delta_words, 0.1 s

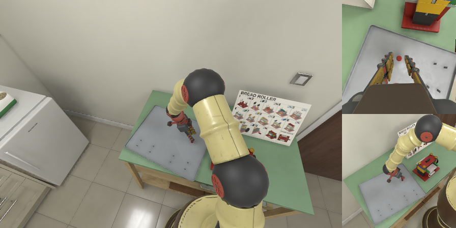R 139 885 513, 44 90 -4, -8 0 -100, 36. Base. Camera 973, 0 79 61, 100 0 0

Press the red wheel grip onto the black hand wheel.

R right 1 down 5 tipaway 0
